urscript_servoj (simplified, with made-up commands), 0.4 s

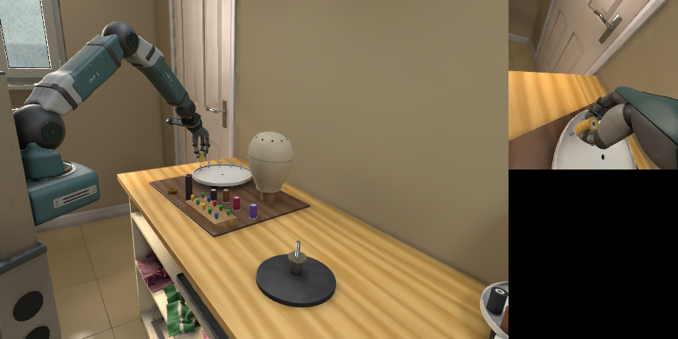R joints 0 46 88 9 0, 724 10 910, 0 0 -100, 100 -1 0, 18, tips 15 29 124, 24 62 125, 7 62 126. Torso joints 647. Camera -417 -800 1308, 85 42 -32, 45 -89 3
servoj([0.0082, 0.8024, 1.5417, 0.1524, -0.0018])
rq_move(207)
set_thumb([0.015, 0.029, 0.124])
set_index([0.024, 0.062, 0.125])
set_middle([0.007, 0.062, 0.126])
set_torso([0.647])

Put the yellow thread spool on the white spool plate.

servoj([0.0087, 0.8155, 1.5407, 0.1399, -0.0021])
rq_move(247)
set_thumb([0.016, 0.042, 0.121])
set_index([0.023, 0.058, 0.124])
set_middle([0.006, 0.054, 0.123])
